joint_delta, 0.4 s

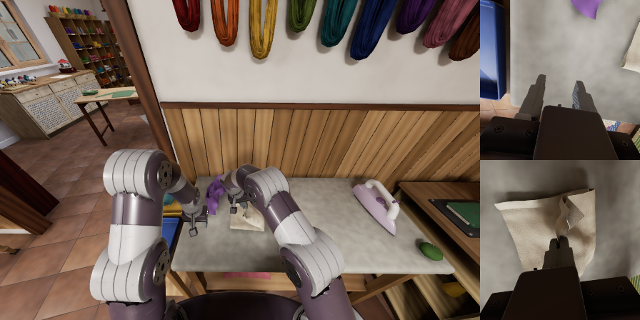R joints -29 43 16 75 -25 50 45, 518 -16 950, 13 -30 -94, 0 -95 31, 3. L joints -2 27 4 126 -2 17 4, 410 186 960, 9 0 -100, 1 -100 0, 43. Torso joints 737. Base. Camera 40 12 1626, 78 0 -63, 0 -100 1

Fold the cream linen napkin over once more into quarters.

R469571498443492500539501 L500500500500501500499500 B500500500
